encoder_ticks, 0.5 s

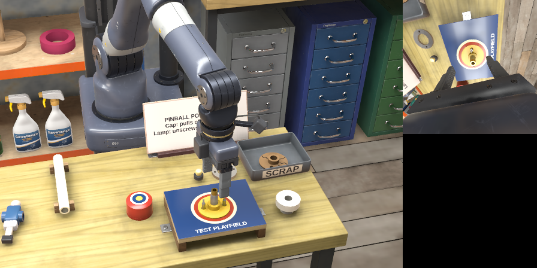R joints -16 39 66 0 75 -84, 562 147 114, 0 0 -100, 98 18 0, 77. Torso joints 416. Camera 1597 -119 1036, -78 18 -60, 21 98 2
1863,2491,2798,2049,2903,1091,77,416

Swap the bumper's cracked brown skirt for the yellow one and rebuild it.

1771,2386,3015,2047,2792,1237,77,416
